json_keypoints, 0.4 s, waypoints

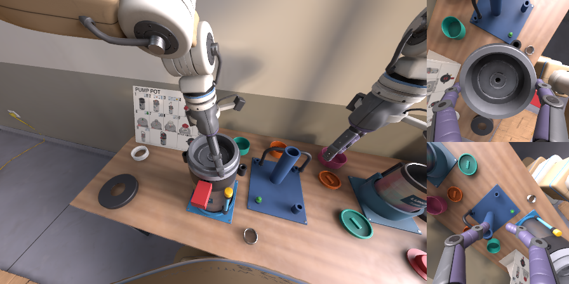R 319 -290 328, 0 1 -100, -50 87 0, 28, tips 0 -23 146, 0 22 147. L 352 2 298, 2 -14 -99, -97 -26 1, 126, tips 0 74 146, 0 -73 146. Base. Camera 102 -1 594, 68 1 -73, 1 -100 0
{"right": {"points": [318.4, -290.9, 448.4, 330.7, -311.0, 328.3, 306.5, -269.3, 328.6], "thumb": [0.0, -22.8, 146.0], "index": [0.0, 22.0, 146.5]}, "left": {"points": [349.2, 19.6, 416.8, 281.6, -16.7, 299.1, 422.7, 21.3, 297.1], "thumb": [0.0, 74.1, 145.8], "index": [0.0, -72.6, 146.0]}, "base": [0.0, 0.0, 0.000]}

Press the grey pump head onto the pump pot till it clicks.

{"right": {"points": [317.9, -290.5, 448.7, 330.2, -310.8, 328.6, 306.0, -268.9, 328.8], "thumb": [0.0, -22.1, 145.9], "index": [0.0, 21.3, 146.4]}, "left": {"points": [348.6, 19.6, 408.7, 286.1, -15.4, 291.0, 417.1, 19.9, 289.1], "thumb": [0.0, 34.0, 151.9], "index": [0.0, -15.6, 147.4]}, "base": [0.1, 0.1, 0.000]}
